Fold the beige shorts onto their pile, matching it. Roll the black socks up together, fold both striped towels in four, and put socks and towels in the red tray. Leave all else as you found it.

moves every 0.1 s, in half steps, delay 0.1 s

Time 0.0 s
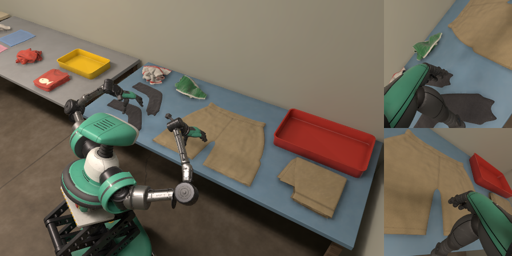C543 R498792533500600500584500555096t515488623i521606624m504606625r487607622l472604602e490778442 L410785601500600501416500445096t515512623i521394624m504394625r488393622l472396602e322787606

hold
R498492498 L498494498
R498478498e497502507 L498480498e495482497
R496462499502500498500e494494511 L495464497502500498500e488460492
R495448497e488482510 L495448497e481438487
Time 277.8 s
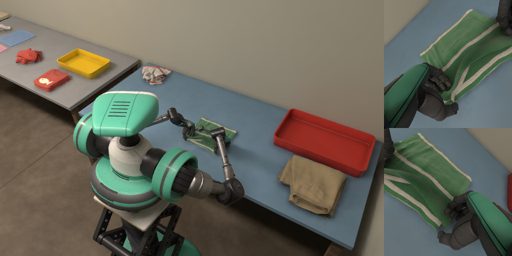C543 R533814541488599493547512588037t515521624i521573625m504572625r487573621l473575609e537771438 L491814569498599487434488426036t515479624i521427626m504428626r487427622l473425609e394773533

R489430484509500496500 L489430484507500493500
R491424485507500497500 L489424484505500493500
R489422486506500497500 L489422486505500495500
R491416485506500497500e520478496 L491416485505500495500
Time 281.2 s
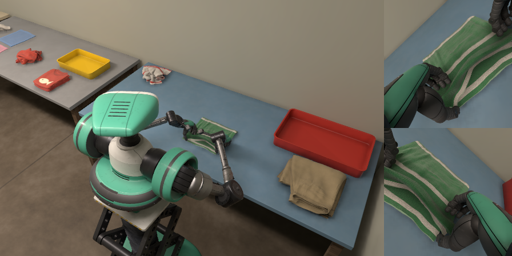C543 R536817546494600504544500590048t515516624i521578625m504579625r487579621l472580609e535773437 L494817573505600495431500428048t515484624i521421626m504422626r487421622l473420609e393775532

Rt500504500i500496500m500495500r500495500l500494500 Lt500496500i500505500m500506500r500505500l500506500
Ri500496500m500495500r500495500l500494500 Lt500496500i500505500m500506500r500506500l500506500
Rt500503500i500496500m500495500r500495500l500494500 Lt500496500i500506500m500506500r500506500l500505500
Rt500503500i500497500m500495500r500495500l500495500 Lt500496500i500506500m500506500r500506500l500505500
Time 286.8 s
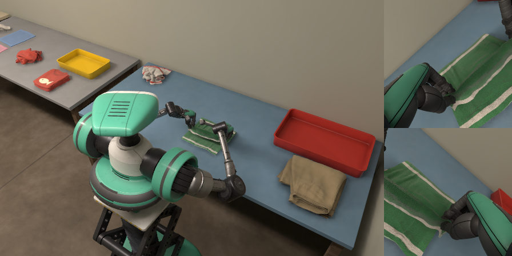C543 R539801553498599512544491589000t516539625i522554627m503551627r487547622l472549609e538769441 L497801580511599501431509428000t514464625i522448626m504450627r487453621l472452609e394771535

R518452531509500494500 L517454534509500492500
R520456533511500496500 L519454535509500492500
R521456535511500496500 L521456537509500492500
R520462533509500496500 L521460537507500493500
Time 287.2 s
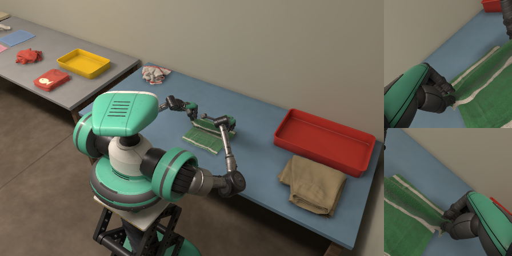C543 R543792560501598518543483589000t516539625i522554627m503551627r487547622l472549609e538766445 L501792587516598507432517429000t514464625i522448626m503450627r487453621l472452609e397768537

R514474522 L513474524505500495500
R506490509504500497500 L504488511
Lt507454473
hold
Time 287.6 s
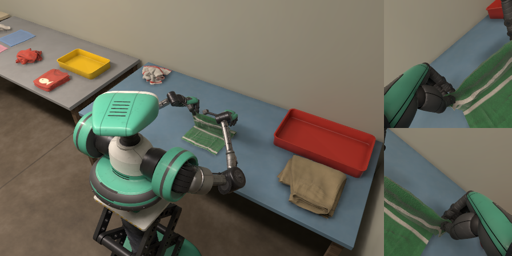C543 R545787564503597522543479588000t516539625i522554627m503551627r487547622l472549609e538764448 L503788592519598510432520429000t514464625i522448626m503450627r487453621l472452609e400766539

hold
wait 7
R502496502 L502496502500500498500
R511482514504500499500 L509484515503500495500
R520468531509500496500 L518468531507500493500
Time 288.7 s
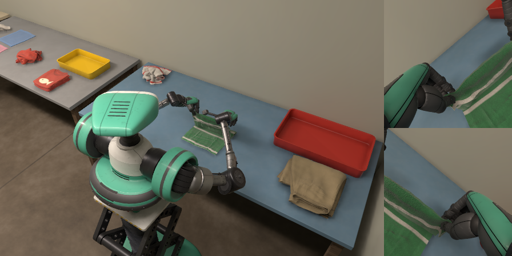C543 R546787564503597522543479588000t516539625i522554627m503551627r487547622l472549609e538764448 L503788592519598510432521429000t514464625i522448626m503450627r487453621l472452609e400766539

R524464540511500494500 L524462542511500492500
R524466542511500494500 L527466544510500490500
R526472542513500493500 L527472544510500490500
R529476543513500493500m502483491 L527476544510500490500
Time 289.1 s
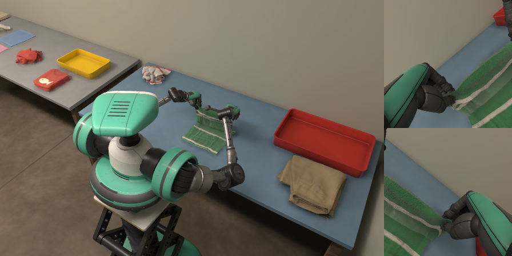C543 R550781571506596528542472586000t516540625i522554627m503551627r487547622l472549609e538761453 L508781599524596515434528431000t514463625i522448626m503450627r487453621l472452609e404763540

R531486543513500493500 L527484544510500490500
R529490543513500493500 L529492545512500490500
R531498543515500493500 L529500545512500490500
R531502547517500493500 L531502547514500487500
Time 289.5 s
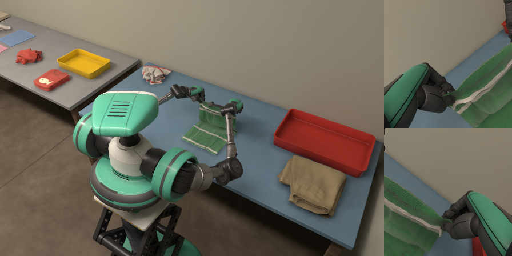C543 R556778580510593536540463584000t516540625i522554627m503551627r487547622l472549609e536759459 L513778608531593522436537433000t514463625i522447626m503449627r487453621l472452609e410761541

R533506547517502493500 L531504547514500487500
R531506547517502491500 L531506547514500487500
R531512545517500491500 L529510545514500487500
R531516543519500490500 L529516543514500487500
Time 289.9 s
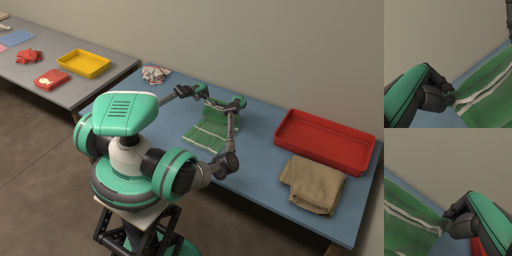C543 R563778590515588546539452579000t516540624i522554627m503551627r487547622l472549609e532756465 L520779618538588529439548437000t514463625i522447626m503449627r487453621l472452609e417758541

R530526541517500493500 L528526541514500487500
R526530538517500493500 L526530538512500488500
R517522523 L515520526508500490500
L504506511
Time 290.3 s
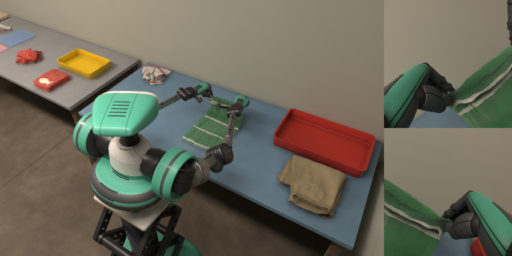C543 R569783599519581556536442573000t516540624i522555627m503551628r487547622l472549609e526751474 L526783627545581536443558442000t514463625i522447626m503449627r487453621l472452609e427752540

hold
hold
hold
hold
